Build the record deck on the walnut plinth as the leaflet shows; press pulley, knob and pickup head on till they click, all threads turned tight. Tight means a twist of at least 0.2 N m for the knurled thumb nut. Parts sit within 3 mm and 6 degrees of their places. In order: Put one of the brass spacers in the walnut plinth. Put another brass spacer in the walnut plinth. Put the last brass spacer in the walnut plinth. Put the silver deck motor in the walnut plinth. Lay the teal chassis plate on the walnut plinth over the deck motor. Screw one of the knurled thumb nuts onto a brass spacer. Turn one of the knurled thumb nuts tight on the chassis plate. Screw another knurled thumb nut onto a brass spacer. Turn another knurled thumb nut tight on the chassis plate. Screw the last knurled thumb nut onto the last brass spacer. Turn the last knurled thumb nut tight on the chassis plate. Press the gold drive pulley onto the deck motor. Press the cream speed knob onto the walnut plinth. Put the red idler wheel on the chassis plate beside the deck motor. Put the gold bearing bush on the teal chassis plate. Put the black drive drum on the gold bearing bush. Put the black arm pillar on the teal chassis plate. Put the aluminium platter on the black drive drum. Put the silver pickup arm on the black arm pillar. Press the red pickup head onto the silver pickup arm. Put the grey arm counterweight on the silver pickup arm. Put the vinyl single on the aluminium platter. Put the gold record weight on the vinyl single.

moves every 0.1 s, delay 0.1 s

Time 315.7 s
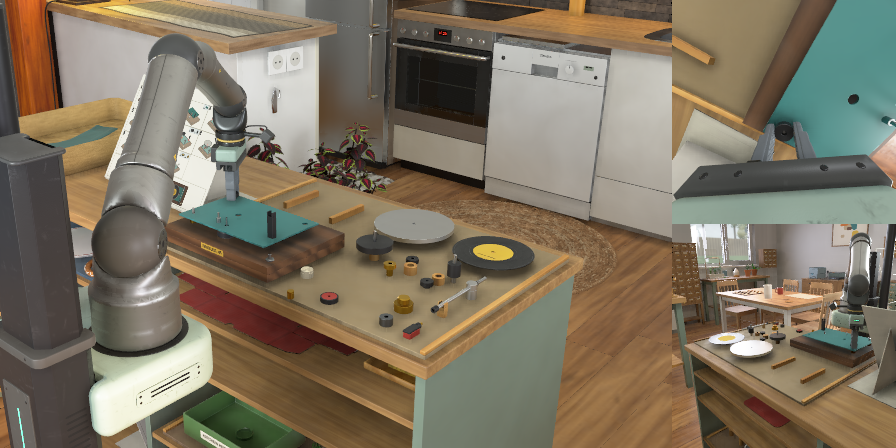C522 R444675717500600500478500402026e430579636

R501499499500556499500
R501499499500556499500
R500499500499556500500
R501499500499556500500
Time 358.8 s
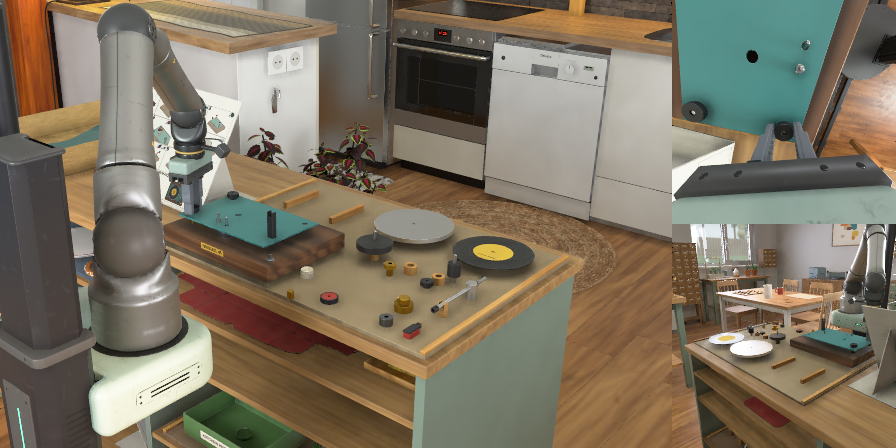C522 R424675695500600500444500417026e411564622

R501499500500554500500
R501499500500555500500
R501499500500555500500
R501499500499551499500e478508502
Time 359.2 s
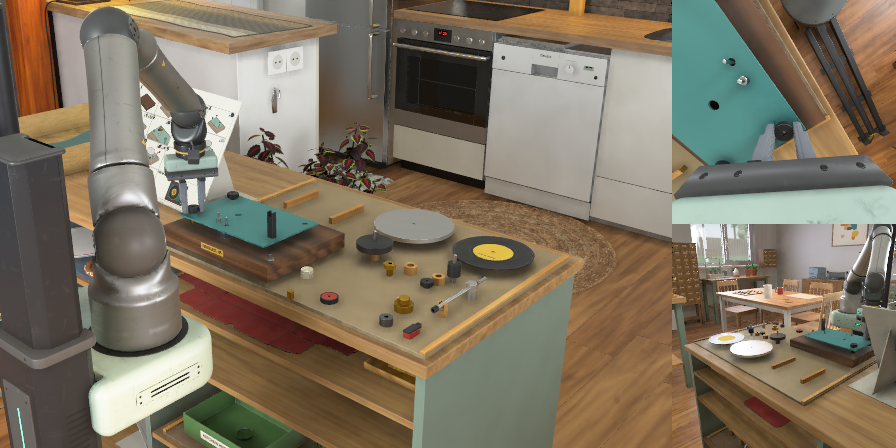C522 R424675695499600500403499477026e405565622

R501499500499531499500
hold
hold
hold
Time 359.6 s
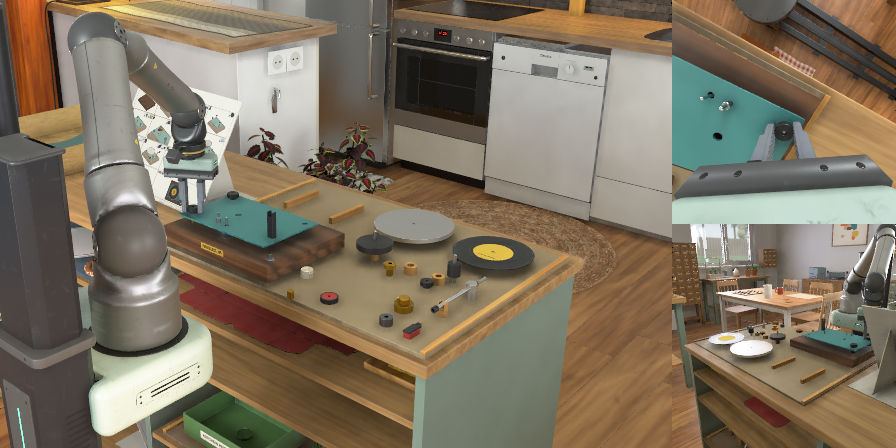C522 R424675695500600500401500516025e400567623

R501499500500500500511
hold
hold
hold
R499500500500486500500
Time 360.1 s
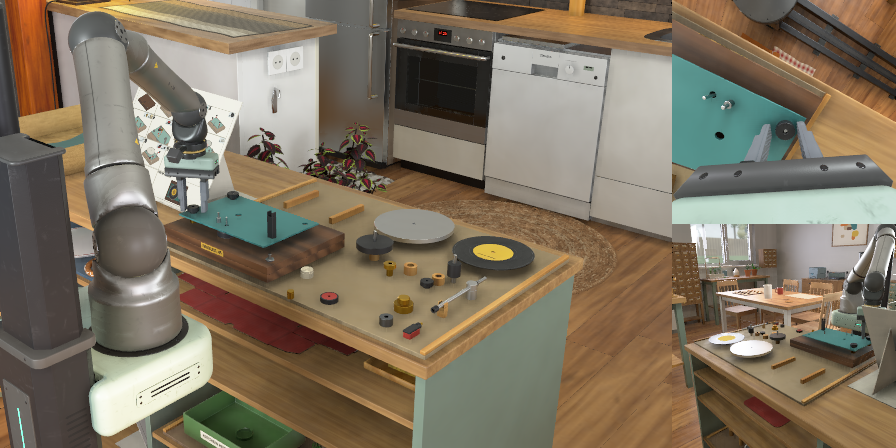C522 R425675695500600500401500516036e400567623

R500500500500463500500
R500500500500448500500
R500500500500444500500
R500500500500444500500
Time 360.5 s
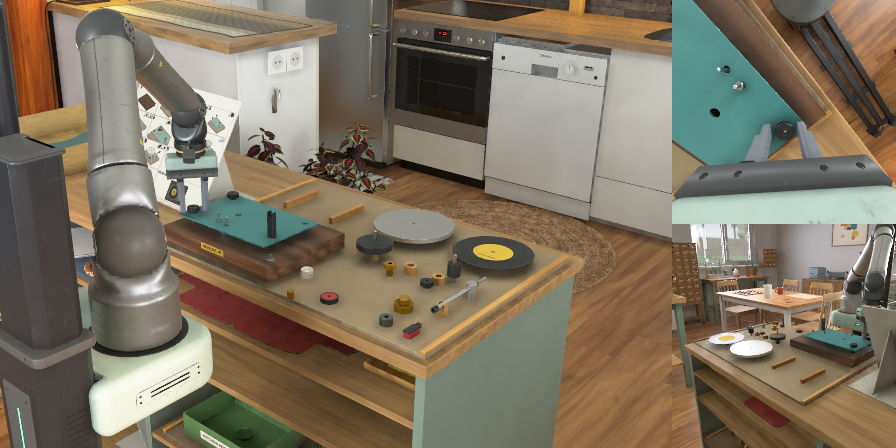C522 R424675695500600500409500458036e406565622

R500500500500444500500
R500500500500444500500
R500500500500444500500
R500500500500444501500
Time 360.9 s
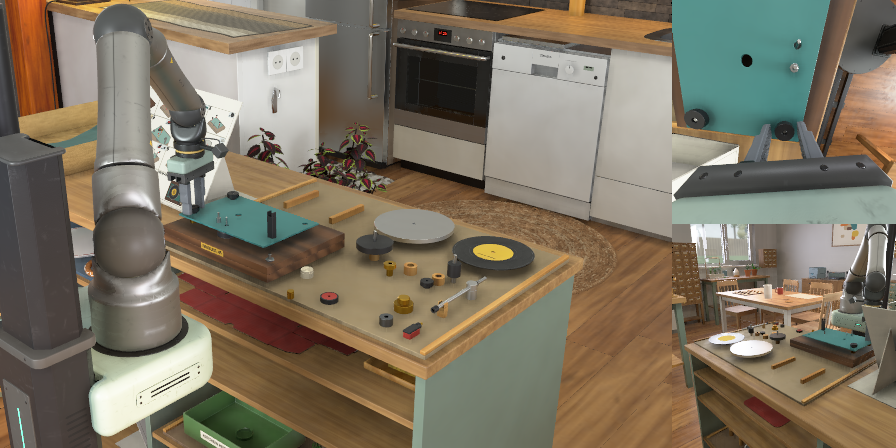C522 R424675695501600500474500403036e414563622

R500500499500444501500
R500500499500444500500
R500500500500444500500
R500500500500444500500
